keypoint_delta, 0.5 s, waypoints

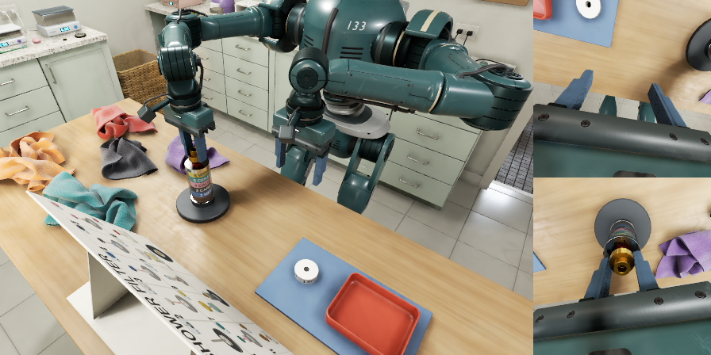R -161 442 608, 2 100 0, -79 2 61, 32. L 69 418 519, -1 100 -1, -78 -1 62, 80. Base. Camera 610, 0 65 76, 100 -1 0

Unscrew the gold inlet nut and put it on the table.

R500497501500501535497501462 L498500500503501501503500501 B500500500
